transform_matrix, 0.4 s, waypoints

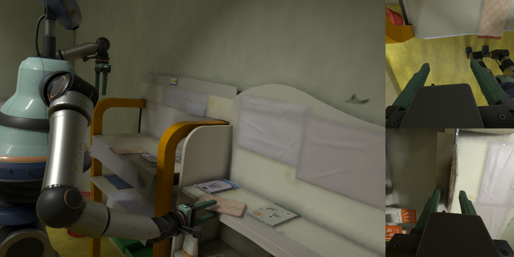R 446 -390 902, 99 12 -1, 1 -1 100, 36. L 370 405 1186, 0 0 -100, 0 -100 0, 80. Camera -192 -1009 1321, 63 75 -18, 78 -62 11
right matrix: -0.116 0.006 0.993 0.446 0.993 -0.006 0.116 -0.390 0.006 1.000 -0.005 0.902; gripper: 0.036
left matrix: 1.000 0.000 0.001 0.370 0.000 -1.000 0.000 0.405 0.001 0.000 -1.000 1.186; gripper: 0.080

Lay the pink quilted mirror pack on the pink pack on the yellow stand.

right matrix: -0.110 0.006 0.994 0.446 0.994 -0.001 0.110 -0.390 0.001 1.000 -0.006 0.901; gripper: 0.030
